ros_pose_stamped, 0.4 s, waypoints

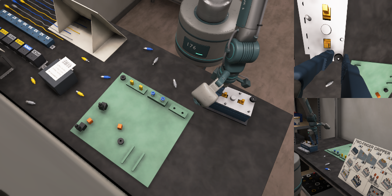R 469 203 86, 14 -2 -99, 98 -14 14, 27. Base. Camera 948 195 810, -41 -27 -87, -53 85 -1
pose: {position: {x: 0.4689, y: 0.2034, z: 0.0863}, orientation: {x: 0.754, y: 0.654, z: 0.045, w: 0.055}}
gripper: {position: 0.0266}
base: {forward: 0.0000, left: 0.0000, turn_left: 0.000}

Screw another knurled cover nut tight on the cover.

pose: {position: {x: 0.4679, y: 0.2132, z: 0.0960}, orientation: {x: 0.432, y: 0.899, z: 0.062, w: 0.034}}
gripper: {position: 0.0296}
